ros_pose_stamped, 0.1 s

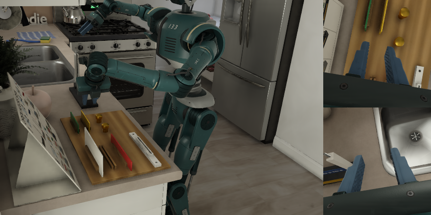R 406 -416 276, 75 0 -66, 0 -100 0, 43. L 559 271 177, -1 -55 -84, -100 1 1, 26. Base. Camera 880 1464 696, -42 -81 -40, -90 44 6
right_pose: {position: {x: 0.4062, y: -0.4160, z: 0.2756}, orientation: {x: 0.912, y: -0.002, z: 0.410, w: 0.001}}
right_gripper: {position: 0.0425}
left_pose: {position: {x: 0.5586, y: 0.2711, z: 0.1774}, orientation: {x: 0.675, y: -0.680, z: 0.200, w: 0.206}}
left_gripper: {position: 0.0260}
base: {forward: 0.0000, left: 0.0000, turn_left: 0.000}

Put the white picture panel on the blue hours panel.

right_pose: {position: {x: 0.4062, y: -0.4158, z: 0.2757}, orientation: {x: 0.912, y: -0.002, z: 0.409, w: 0.001}}
left_pose: {position: {x: 0.5741, y: 0.3232, z: 0.1642}, orientation: {x: 0.670, y: -0.682, z: 0.205, w: 0.212}}
